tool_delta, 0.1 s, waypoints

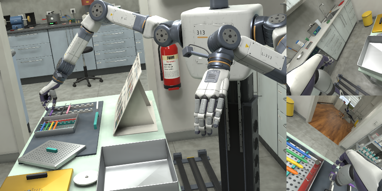R -526 561 1770, -2 100 -2, -100 -2 -4, 5, tips 15 32 125, 15 61 126, 6 43 71, -10 40 65, -22 40 58. L 130 383 940, 0 100 0, 52 0 86, 96, tips 15 12 123, 21 -106 124, 4 -106 125, -13 -107 122, -28 -104 102. Base. Camera 631, -3 30 95, 99 11 0

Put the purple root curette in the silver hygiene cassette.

R432511504499499500501t500500500i500501500m500500502r500500500l501499501 L500500500500500500500 B500500500
